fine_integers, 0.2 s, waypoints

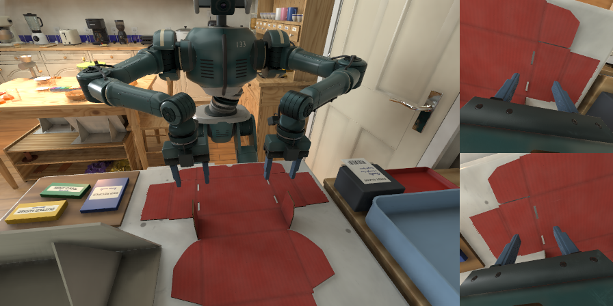R 509 -127 58, 1 7 -100, 0 100 7, 67. L 508 122 57, 0 -6 -100, 0 100 -6, 67. Base. Camera 981 -83 448, -83 10 -54, 12 99 1
50907,-12687,5818,48,31315,1082,6679,50808,12234,5662,64,-31361,882,6676,0,0,0

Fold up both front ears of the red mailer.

45515,-14274,4918,54,31397,1020,6679,45321,13942,4962,68,-31274,879,6676,2,0,0
